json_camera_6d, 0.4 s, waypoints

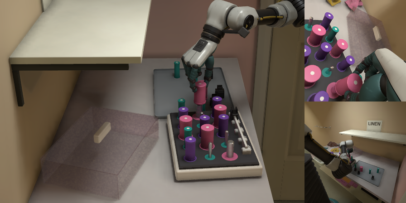R 141 -46 1508, 3 88 47, -76 33 -56, 19, tips 15 23 124, 15 68 125, 7 46 63, -10 43 56, -22 42 51. Base. Camera 826, -3 -88 -47
{"arm": {"position": [0.141, -0.046, 1.508], "rotation": [0.649, 0.341, -0.680, -0.760, 0.326, -0.562], "gripper": 0.019, "thumb": [0.015, 0.023, 0.124], "index": [0.015, 0.068, 0.125], "middle": [0.007, 0.046, 0.063], "ring": [-0.010, 0.043, 0.056], "little": [-0.022, 0.042, 0.051]}, "base": [0.000, 0.000, 0.000]}

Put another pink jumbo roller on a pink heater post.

{"arm": {"position": [0.141, -0.032, 1.515], "rotation": [0.649, 0.340, -0.680, -0.760, 0.340, -0.555], "gripper": 0.003, "thumb": [0.016, 0.038, 0.121], "index": [0.017, 0.055, 0.122], "middle": [0.007, 0.045, 0.063], "ring": [-0.010, 0.043, 0.056], "little": [-0.021, 0.041, 0.051]}, "base": [0.000, 0.000, 0.000]}
